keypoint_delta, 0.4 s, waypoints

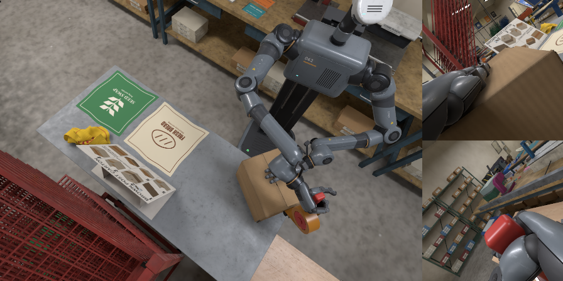R 482 855 156, 98 12 -14, -15 13 -98, 12, tips 17 5 123, 24 34 75, 6 34 76, -12 30 75. L 405 1143 361, -39 91 -15, 85 42 31, 26, tips 52 -105 74, 33 -143 96, 6 -153 101, -22 -144 97. Base. Camera 1299, 6 91 42, 100 -7 0

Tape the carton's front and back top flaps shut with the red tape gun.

R485490532499492492501486501t501502500i500501497m500500496r500498495 L498505498504501502511507503t499500500i499503503m500503504r500503503 B500500500
